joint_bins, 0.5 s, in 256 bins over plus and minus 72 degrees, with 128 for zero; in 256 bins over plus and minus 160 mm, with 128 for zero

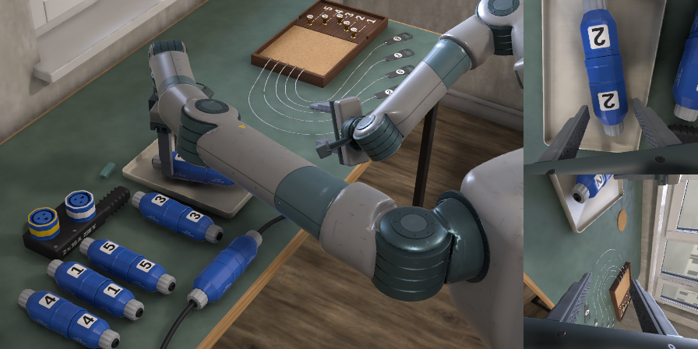R joints 99 1 -112 112 -146 95 30, 657 87 166, 88 -1 -47, 47 0 88, 66. L joints 90 26 -104 38 100 -80 63, 813 364 50, 2 1 -100, -78 63 -1, 73. Torso joints 611. Camera -668 791 1229, 72 -31 -63, -39 -92 0

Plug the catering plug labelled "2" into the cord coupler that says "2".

128 128 128 128 128 128 128 131 137 128 131 128 128 117 128 146 128
